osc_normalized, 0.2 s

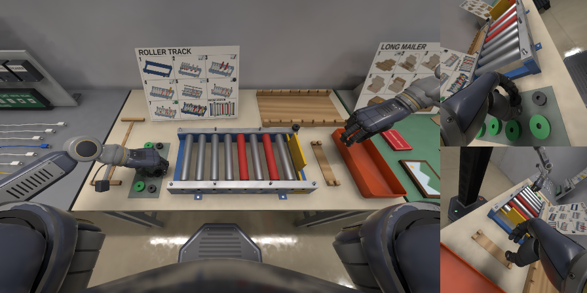R 396 -433 152, 0 0 -100, -18 98 0, 26, tips 15 26 125, 24 67 125, 6 68 125, -10 41 66, -21 40 59. L 342 238 20, 0 0 -100, -35 94 0, 29, tips 15 -24 124, 24 -69 125, 6 -68 125, -10 -41 66, -21 -39 59. Base. Head 0 56. Camera 104 0 555, 56 0 -83, 0 -100 0

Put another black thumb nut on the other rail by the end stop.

[0.000, 0.000, 0.000, 0.000, 0.000, 0.000, 0.46, 0.000, 0.000, 0.000, 0.000, 0.000, 0.000, 0.000, 0.000, 0.000, 0.000, 0.000, 0.000, 0.000, 0.000, 0.000, 0.000, 0.000, 0.000, 0.000, 0.000, 0.000, 0.54, 0.001, -0.020, 0.000, 0.000, 0.015, 0.000, 0.000, 0.018, 0.000, 0.000, 0.000, 0.000, 0.000, 0.000, 0.000, 0.000, 0.000, 0.000, 0.000, 0.000]
